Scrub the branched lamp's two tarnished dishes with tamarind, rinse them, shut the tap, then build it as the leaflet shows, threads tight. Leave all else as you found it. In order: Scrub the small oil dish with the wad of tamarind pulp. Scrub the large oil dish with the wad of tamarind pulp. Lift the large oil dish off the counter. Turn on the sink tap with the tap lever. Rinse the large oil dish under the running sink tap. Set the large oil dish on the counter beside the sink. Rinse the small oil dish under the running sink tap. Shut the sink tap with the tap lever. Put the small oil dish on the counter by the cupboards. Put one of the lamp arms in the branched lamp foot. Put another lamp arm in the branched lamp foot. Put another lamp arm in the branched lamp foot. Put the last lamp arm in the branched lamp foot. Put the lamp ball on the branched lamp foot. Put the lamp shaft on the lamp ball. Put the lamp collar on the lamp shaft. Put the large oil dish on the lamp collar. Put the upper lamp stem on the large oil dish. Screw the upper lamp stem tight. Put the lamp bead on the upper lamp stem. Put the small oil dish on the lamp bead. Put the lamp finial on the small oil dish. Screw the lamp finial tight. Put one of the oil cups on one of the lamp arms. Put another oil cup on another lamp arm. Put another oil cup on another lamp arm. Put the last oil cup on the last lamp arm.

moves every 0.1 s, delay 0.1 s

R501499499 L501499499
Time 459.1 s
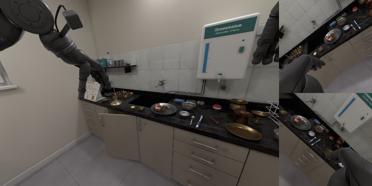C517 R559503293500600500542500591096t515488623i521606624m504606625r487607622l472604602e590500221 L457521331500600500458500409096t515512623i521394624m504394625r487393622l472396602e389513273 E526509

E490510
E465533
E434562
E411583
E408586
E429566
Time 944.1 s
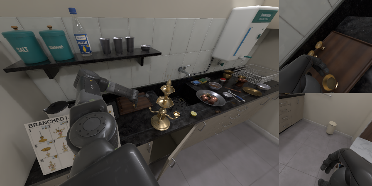C538 R621613091490594532595500530019t515530624i523564625m507564625r490540566l478539559e539556103 L487657404500600499510499400046t515484624i524423625m506423625r490460566l479461559e433561351 E557538

hold
Lt500497500i500502500m500503500
Lt500495500i500505500m500505500
hold
Lt500496500i500504500m500505500
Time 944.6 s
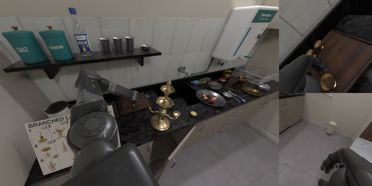C538 R621613091490594532595500530019t515530624i523564625m507564625r490540566l478539559e538556103 L487657404500600499510499400040t515481624i524426625m506426625r490460566l479461559e433561351 E557538

Lt500496500i500504500m500505500
Lt500501500i500504500m501500500
Lt500499500i499500500m500501500
Lt500495499i499501500m500503499r500500499l500500499
Lt501491499m500504499r500500497l501500497
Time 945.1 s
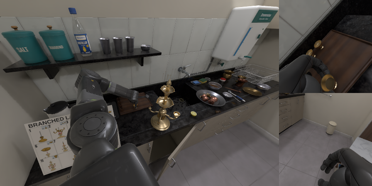C538 R621613091490594532595500530019t515530624i523564625m507564625r490540566l478539559e538556103 L487657404500600499510499400036t515480624i524429625m506429626r490460566l479461559e433561351 E557538

Lt501493499m500503499
Li500503499m500504499r500500497
Lt500494499i500504499r500500497l500500498
Ll500500498
Lr500500497l500499498
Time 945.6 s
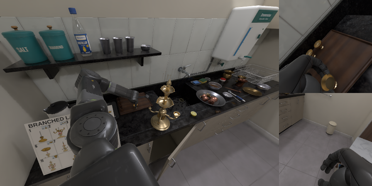C538 R621613091490594532595500530019t515530624i523564625m507564625r490540566l478539559e538556103 L487657404500600499510499400034t515479624i524429625m506429625r490460561l479461555e433561351 E557538

Lt500493499l500499498
Lr500499498
L501493500m500504499r500499498l500499499
L502480499500501500500l500499499
L506468492500504500500t501492499r499499498l500499499
L512462480500509500500l500499499
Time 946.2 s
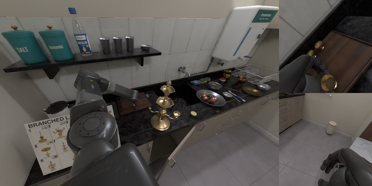C538 R621613091490594532595500530019t515530624i523564625m507564625r490540566l478539559e538556103 L487653403501600500509500400034t515479624i524429625m506430625r490459558l478459553e429561348 E557538

L518461469500514500500t501491499m500505499l500499499
L521460463500517500500i499504499r500499499
L524460462500518500500r500499499l500500499
L526460462499518501500r500499499
L532464468499518501500
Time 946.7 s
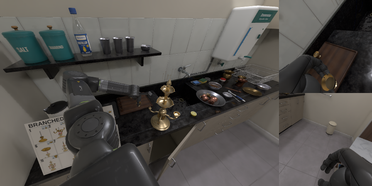C538 R621613091490594532595500530019t515530624i523564625m507564625r490540566l478539559e539556103 L496634388500600500484500401034t515479625i524429625m506430626r490457557l478458551e420559342 E557538

L540469477500518500500
L544476487500516500500
L539483493500512500500
L526491498499507500500
hold
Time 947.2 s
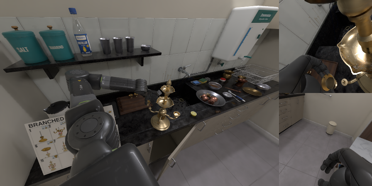C538 R621613091490594532595500530019t515530624i523564625m507564625r490540566l478539559e538556103 L514621378500600501460500408034t515479625i524429625m506430626r490457556l478459551e427559347 E557538

L503499501
hold
hold
hold
hold
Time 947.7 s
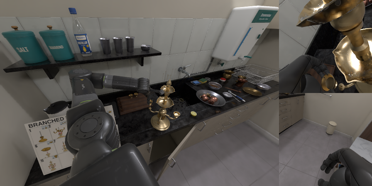C538 R621613091490594532595500530019t515530624i523564625m507564625r490540566l478539559e539556103 L516621378500600500459500409034t515479625i524429625m506430626r490457556l478459551e428559348 E557538

hold
L500500502
hold
hold
hold
L501501500
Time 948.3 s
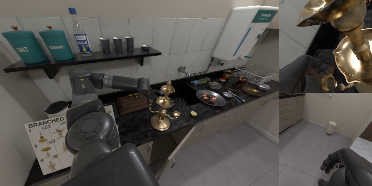C538 R621613091490594532595500530019t515530624i523564625m507564625r490540566l478539559e538556103 L516621379500600500459500409034t515479625i524429625m506430626r490457556l478459551e428559348 E557538

L501503499500500501500
L502504498
L502505498500500502500
L503505497t500491498i500503500
L503505497
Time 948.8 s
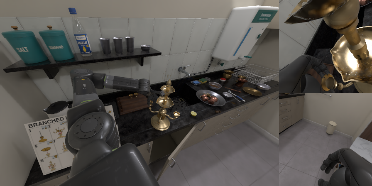C538 R621613091490594532595500530019t515530624i523564625m507564625r490540566l478539559e538556103 L516623377498600500459499409034t515478625i524429625m506430626r490457556l478459551e429559348 E557538

L502505497500500501500
L502505499
L501506500
L501506501
L500506501
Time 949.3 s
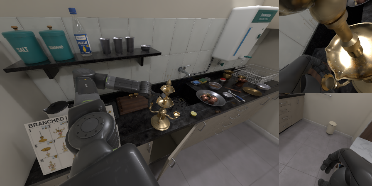C538 R621613091490594532595500530019t515530624i523564625m507564625r490540566l478539559e538556103 L516625376497600500459499409034t515478624i524429626m506430626r490457556l478459551e431559349 E557538

L501506501
L501506501
L500506501
L500506501
L500505501
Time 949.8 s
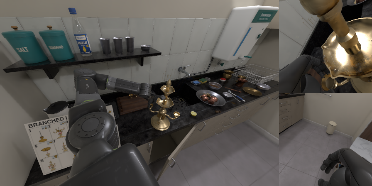C538 R621613091490594532595500530019t515530624i523564625m507564625r490540566l478539559e538556103 L517628376497600500459499409034t515478624i524429626m506430626r490457556l478459551e431559350 E557538

hold
hold
hold
Lt500496499i500502499m500503499
Lt500499500i500501500m500501500
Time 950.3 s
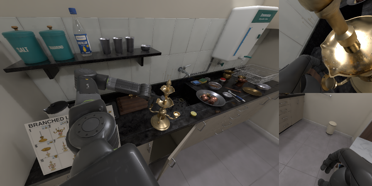C538 R621613091490594532595500530019t515530624i523564625m507564625r490540566l478539559e538556103 L517629376497600500459499409034t515478624i524429625m506430626r490457556l478459551e431559350 E557538

Lt500501500i500499500m500499500
Lt500501500i500498500m500498500
Lt500502500i500497500m500497500
Lt500503500i500497500m500497500
Lt500504500i500495500m500494500r500502502l501501502
